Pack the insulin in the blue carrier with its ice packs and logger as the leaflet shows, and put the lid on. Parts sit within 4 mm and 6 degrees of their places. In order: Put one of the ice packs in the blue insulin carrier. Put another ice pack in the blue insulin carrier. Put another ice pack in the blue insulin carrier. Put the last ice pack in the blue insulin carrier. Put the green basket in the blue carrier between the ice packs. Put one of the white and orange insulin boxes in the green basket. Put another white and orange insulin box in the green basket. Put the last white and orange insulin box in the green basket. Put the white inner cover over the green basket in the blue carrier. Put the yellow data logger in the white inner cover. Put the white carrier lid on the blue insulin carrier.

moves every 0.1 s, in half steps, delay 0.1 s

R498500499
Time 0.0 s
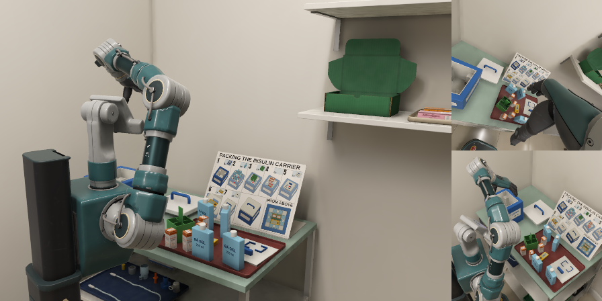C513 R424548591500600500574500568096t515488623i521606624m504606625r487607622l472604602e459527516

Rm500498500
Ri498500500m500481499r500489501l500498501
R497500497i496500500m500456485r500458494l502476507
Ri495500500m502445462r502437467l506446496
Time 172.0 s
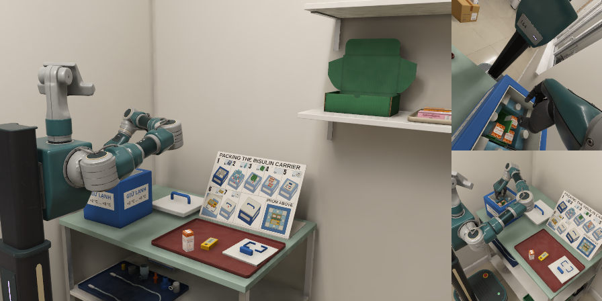C513 R389612653490599506448500415019t515523624i515571626m506544572r490539562l479539556e451569608

R581518428498512499500i500499500r500500502e591510423
R579522429498514499500m500500501r500500502l501500501e584512419
R579526429498514499500r500501501e577518416
R578530431498512499500r500501501e570520412
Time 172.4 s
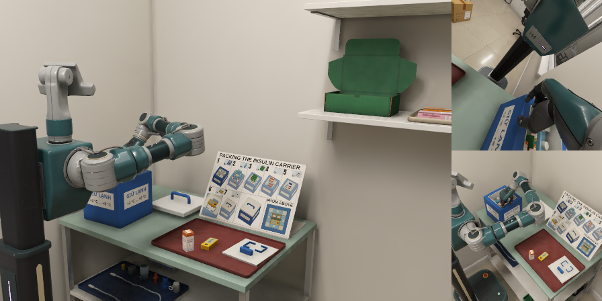C513 R406615638490599507440500420019t515523624i515571626m506543574r490539565l478539559e470571592

R578534431498512499500r500501501e563522407
R575534432498512499500e555520405
R575534432498512499500e547522404
R575534432498512499500e539520401
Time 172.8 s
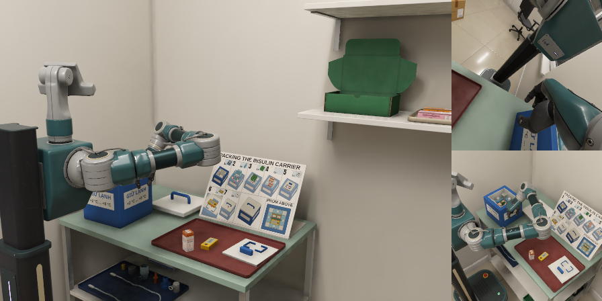C513 R423622623491599508433500426019t515523624i515571626m506543574r490540566l479539559e484575573

R578534431498512499500e535524396
R577534433500512500500e526522397
R575534432500512500500e518516394
R575536432499512497500e511516398
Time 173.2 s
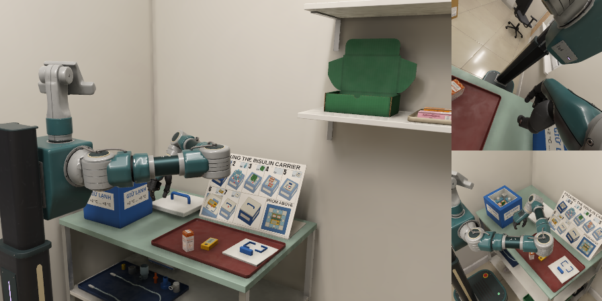C513 R438628611491599508427499431019t515523624i515571626m506543574r490540566l479539559e491579551

R575532432499512497500e505518403
R572532436498512499500e499514413
R568530441498512499500
R554526451499508497500
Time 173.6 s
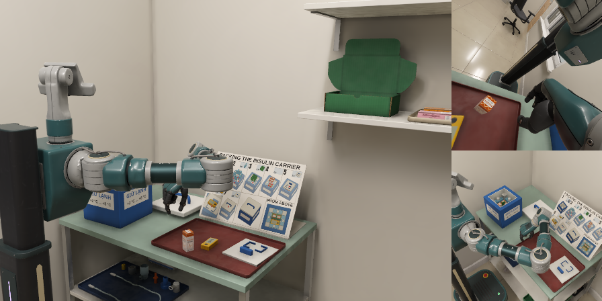C513 R456636595492599509421499439019t515523624i515571626m506543574r490540566l479539559e492582531

R542520461501506498500
R527512475500504500500
R516506484498504499500
R508504490
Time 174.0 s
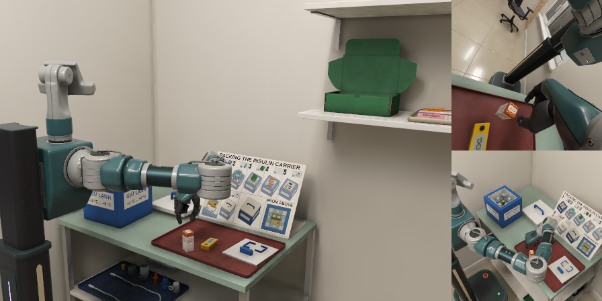C513 R466641587493599509418499443019t515523624i515571626m506543574r490540566l479539559e490584520

R504502493
hold
hold
hold
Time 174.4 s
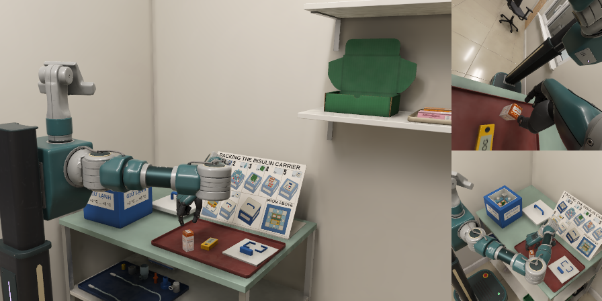C513 R467641585493599509417499444019t515523624i515571626m506543574r490540566l479539559e490584519

hold
hold
R497498501
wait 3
R496500501t500496500i500504500
R496504501
R496512501503502499500
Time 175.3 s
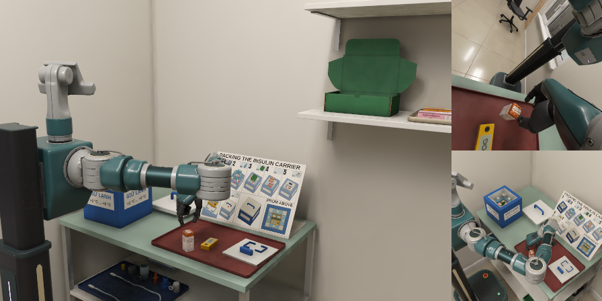C513 R467641586493599509417499444022t515521624i515573626m506543574r490540566l479539559e490584519

R495520503
R496528501
R496534501500502500500
R497532501
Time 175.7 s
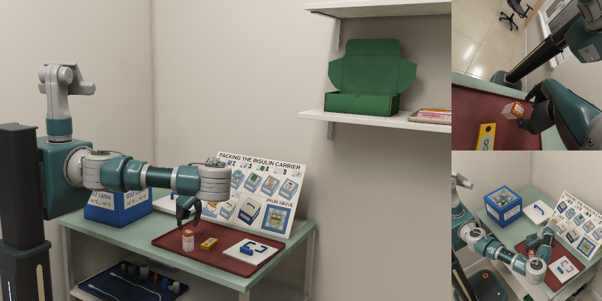C513 R467646586494599509417500445025t514519624i515575626m506543574r490540566l479539559e490585520

R498524499
R498514499
hold
hold
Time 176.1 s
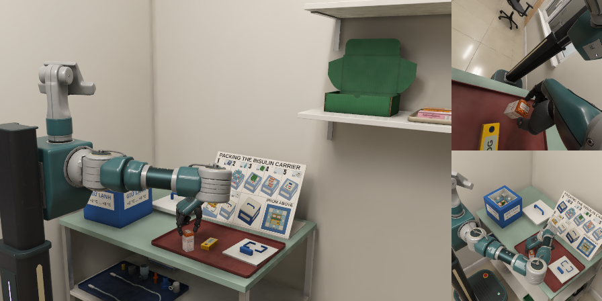C513 R467651586494599510416500446025t514519624i515575626m506543574r490540566l479539559e490587520

R496498499
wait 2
Rt500504500i500496500
Rt500506500i500493500
hold
Rt500505500i500493500
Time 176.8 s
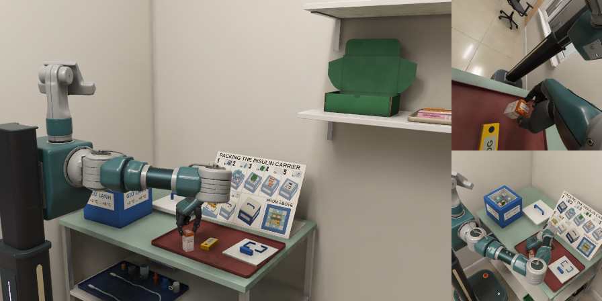C513 R467651586494599510416500445020t515522624i515572626m506543574r490540566l479539559e490587520

Rt500504500i500493500
Rt500501500i500498499
Rt501504499i501494498r500500499
Rt501507498i501491497m500500497r500500497l500500498
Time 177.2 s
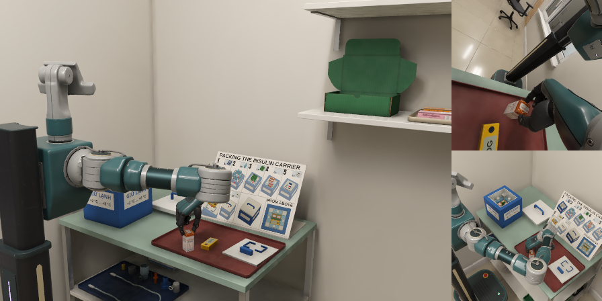C513 R467651586494599510416500445015t514525625i515567626m506543574r490540566l479539559e490587520

R498496499t501508498i501492498
R495484503m500500497r500500497l501500497
R490468505501498498500m500500497r500500497
R478450516501496498500m500500497l501500498
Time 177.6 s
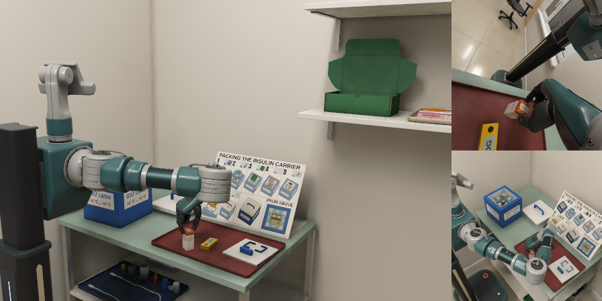C513 R467649586494599510416500445014t515525624i515566625m506544571r490540563l479539557e490586520

R465436528500494500500m500500497r500500497l500500498e507482530
R449428544500492500500
R437426555500490500500m500500497r500501498l500501498
R430430559500488500500e504474577
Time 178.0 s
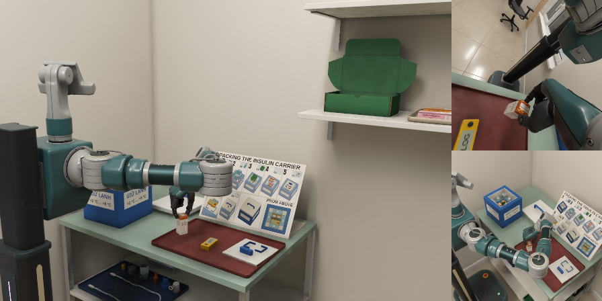C513 R459636593494599510419501441014t515526624i515566625m506544568r490540560l479539554e491583526

R427434562499488502500e500472589
R426436564500488500500m500501498r499501499l500501499e494472595
R426438564500488500500e487466595
R424442563500488500500
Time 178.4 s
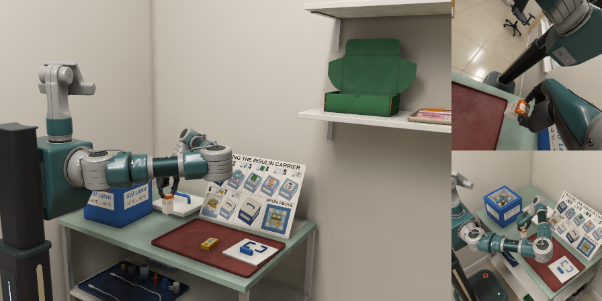C513 R444622607493599509425501434015t515526624i515566625m506544565r490541558l479541553e491577544

R424440563499488502500r500501499
R423440565499488502500
R425440566502486501500e458462594
R426442564502486501500e451458591
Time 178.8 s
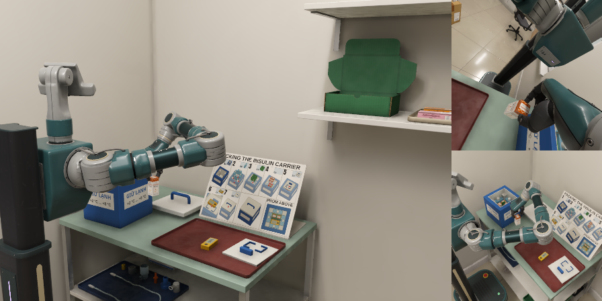C513 R429609620492599507431499428015t515526624i515566625m506545564r490542558l478541552e486571565

R424442563502488501500
R421444564500488500500
R421450566500486500500e427470587
R418466569502486501500e418474587
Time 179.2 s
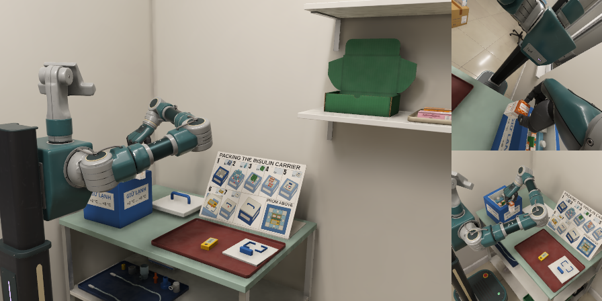C513 R414598634491599506438499421015t515526624i515566625m506545564r490542558l479541552e475563584

R417482571503486499500e414486581
R420502568501488498500e413500576
R427514562500488500500e417508565
R439522551502490501500e430512551
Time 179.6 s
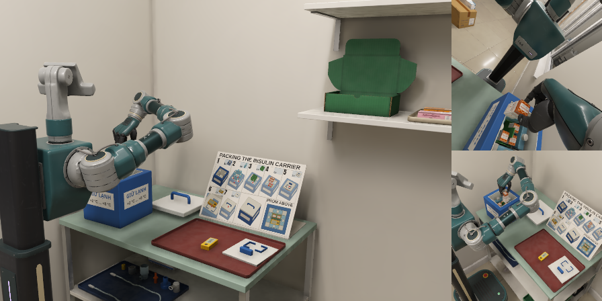C513 R397595649491599505446499416015t515526624i515566625m506545564r490542558l479541552e457560601

R453522539502492501500e443512538
R468516525502494501500
R478510516
R487506508
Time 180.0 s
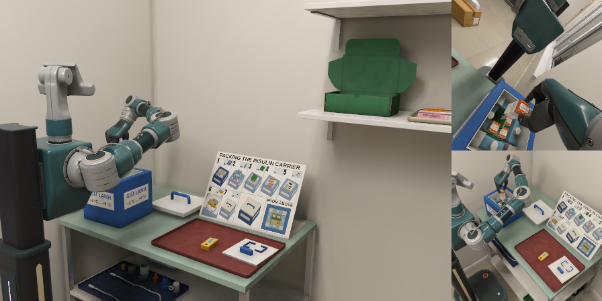C513 R389599657490599505451499413015t515526624i515566625m506545564r490542558l479541552e445562610

R490504505
R495502503501498498500
hold
hold
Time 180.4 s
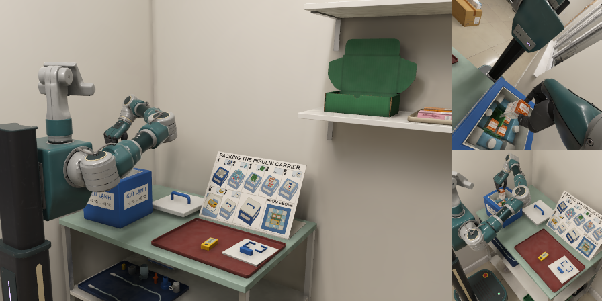C513 R387600658490599505452500412015t515526624i515566625m506545564r490542558l479541552e442563612

hold
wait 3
R499500496
hold
hold
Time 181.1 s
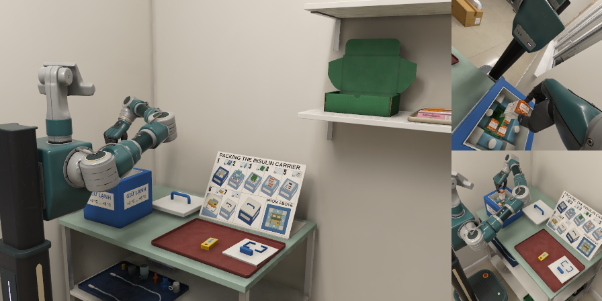C513 R387600658490599505452500412015t515526624i515566625m506545564r490542558l479541552e442562612

hold
R497512495502502501500
R499524491
R503538492503502499500
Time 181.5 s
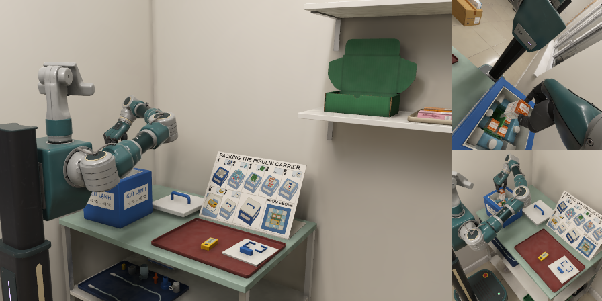C513 R387601658490599506451500413015t515526624i515566625m506545564r490542558l479541552e443563611

R502546494503502499500e516518495
R499552496e513524498
R499552497e508526501
R498550499e503526505
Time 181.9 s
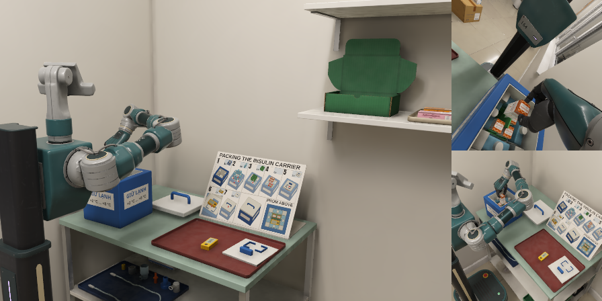C513 R388611657491599507450502413015t515526624i515566625m506545564r490542558l479541552e446567611

R496548501e504528501
R494544500e501524503
R494542500e499524504
R496534501e496518505
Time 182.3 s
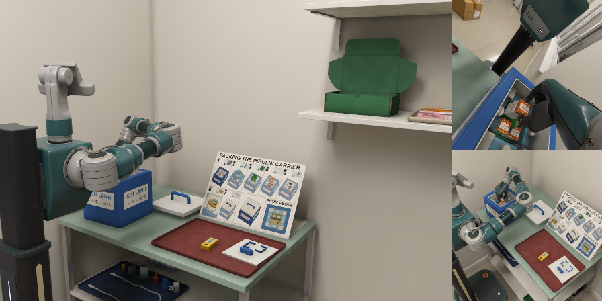C513 R387621657491599507450502413015t515526624i515566625m506545564r490542558l479541552e447572611

R496528501
R498524499
R499524497
R499526497
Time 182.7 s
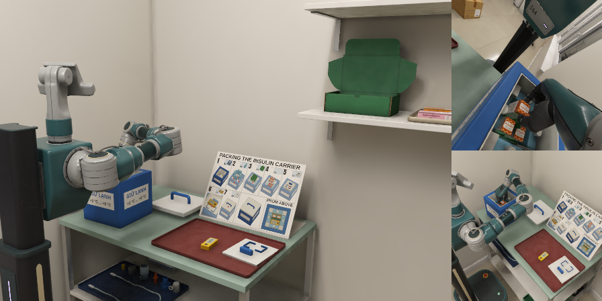C513 R387627657491599507450502413015t515526624i515566625m506545564r490542558l479541552e447576612

R499526496
R499526496
R499524496
R499516497
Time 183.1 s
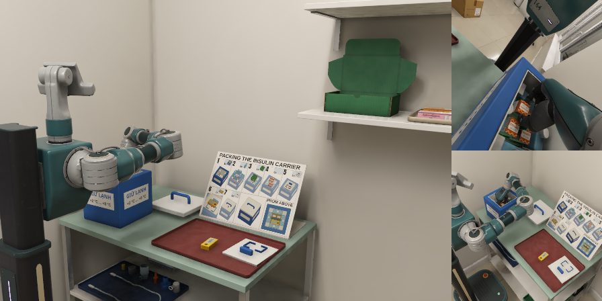C513 R387633657491599507450502413015t515526624i515566625m506545564r490542558l479541552e447579612

hold
Rt500508498i501495499
hold
hold
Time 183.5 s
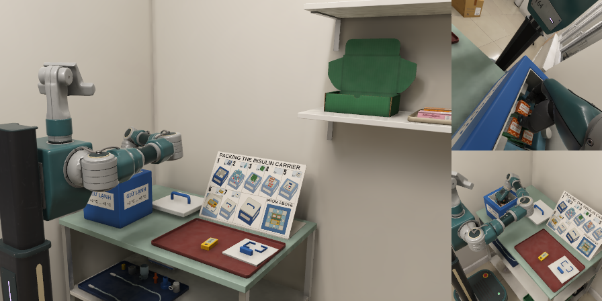C513 R387634657491599507450502413015t515525624i515565625m506545564r490542558l479541552e447580612

Rt500504500i500498500
Rt501500500i499500500
Rt500499500i500501500
Rt500499500i500502500
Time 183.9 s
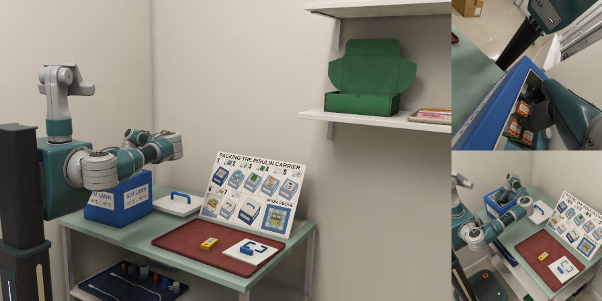C513 R387634657491599507450502413016t514523625i515565625m506545564r490542558l479541552e447580612

Rt500499500i500503500
hold
Ri500504500
hold
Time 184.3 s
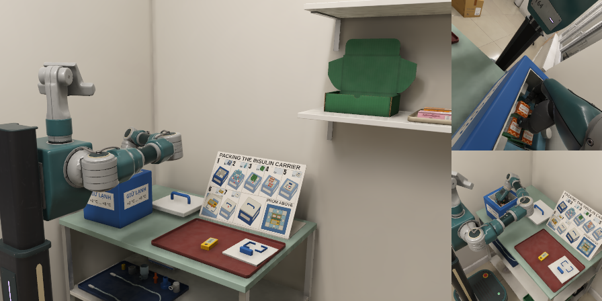C513 R387634657491599507450502413019t515521625i515565624m506545564r490542558l479541552e447580612

Ri500505501
Rt500501499
R497490497t500501500i499506502e498486499
R497472497t500501500
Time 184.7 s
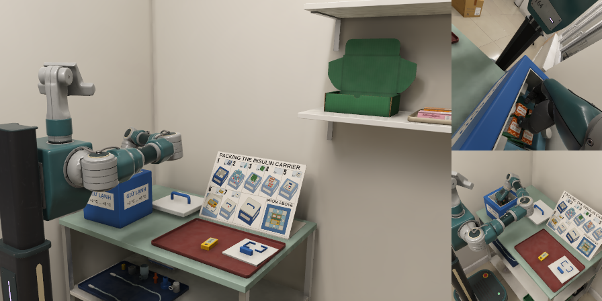C513 R387634657491599507450502413018t515522624i516565624m506545564r490542558l479541552e447580612

R497448501i500506501
R497424508i500501500m500499503r500500502l500500502
R496418511m500499506r500500503l500500503e485460501
R494426511m500499507r500499504e479462506
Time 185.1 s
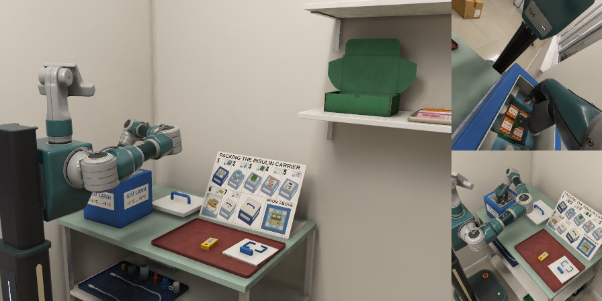C513 R387622658491599507450502413020t515522624i515572626m506544566r490542559l478541553e446575612

R494444511m500500506r500500504l500500503e479472506
R496464507m500500502l501498503
R496478505m500500502r500500502l501498503
R497486501m500500502r500500502l501499503
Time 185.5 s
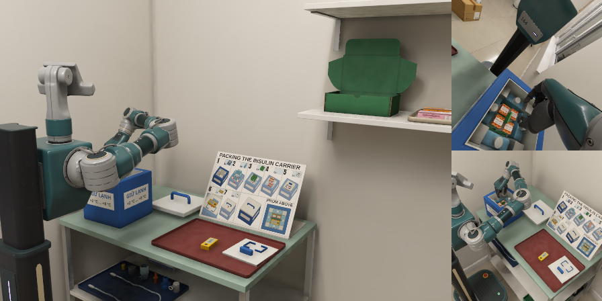C513 R386612660491599507450502413020t515522624i515571626m506543572r490542563l479540557e443568613

R498492499
Rr500499501l500500501
R498500499r500499501
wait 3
R513500487t500498500i500502500r500500501
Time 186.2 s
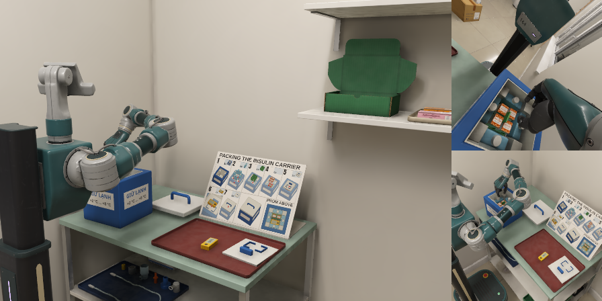C513 R386611660491599507450502413020t515522624i515571626m506543574r490541565l479539560e442568613

R531502477499502497500
R556506464e554498472
R573510453497502495500e566498461
R584512444496502494500e573500453
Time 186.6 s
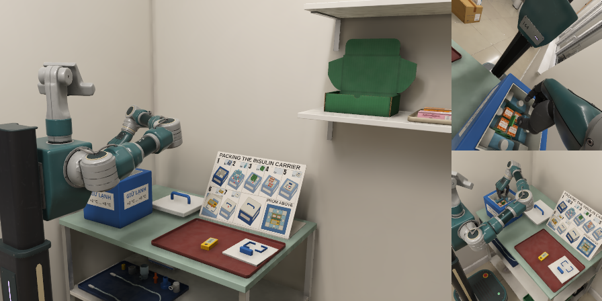C513 R390611657492599507450502414022t515521624i515573626m506543574r490541566l479539560e449568609

R587516441496502494500e575506445
R589522441496502494500e572512442
R589526443494504492500e563512443
R589528443494504494500e558510441
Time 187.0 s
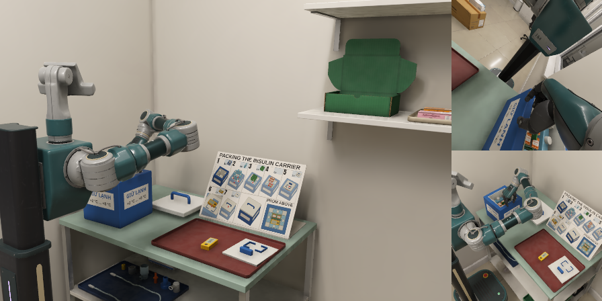C513 R411615644496600505448502414023t515521624i515573626m506543574r490541566l479539560e465568598

R587528443494502494500
R587530443496502494500
R586530444496502492500e547516436
R586532444494502492500e540510437
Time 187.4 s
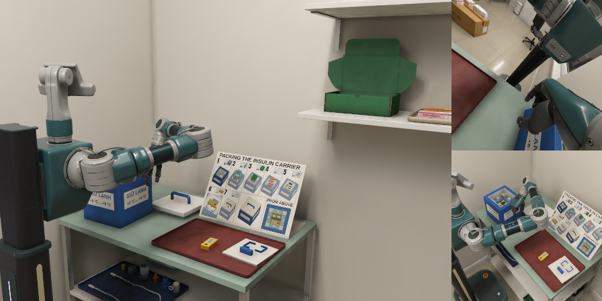C513 R430621632500600501447501415023t515521624i515573626m506543574r490541566l479539560e477571584

R586532444494502492500e537512434
R587532443494504494500e532510435
R587530443496504494500e528498436
R587530443496502494500e523494438
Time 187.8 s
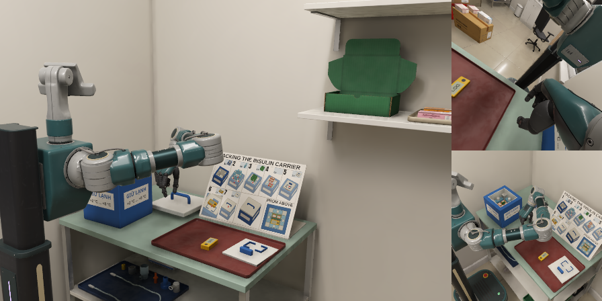C513 R449628620505600498445501417023t515521624i515573626m506543574r490541566l479539560e485573570

R586530444496502492500e518490441
R586532444494502492500e514494446
R586530444494502492500e513502449
R587532443496502494500e513512449
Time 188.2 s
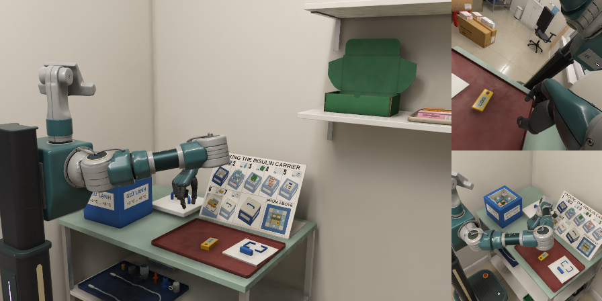C513 R468635608509599495443501418023t515521624i515573626m506543574r490541566l479539560e489572557

R587532443496504494500e511514449
R587532443496504494500e508516456
R586530444494502492500e506518462
R586530444494502492500e504514468
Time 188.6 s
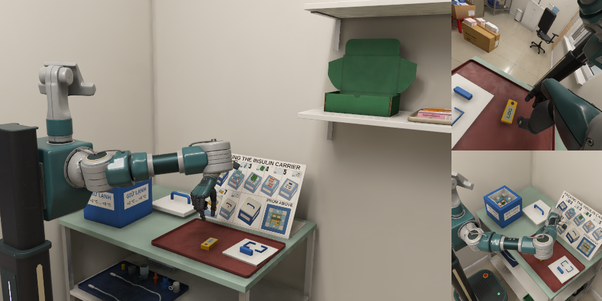C513 R484641598512599492442500419023t515521624i515573626m506543574r490541566l479539560e491574546

R586530444494502492500
R584528446496502492500
R577528448496502494500
R563522458497502495500
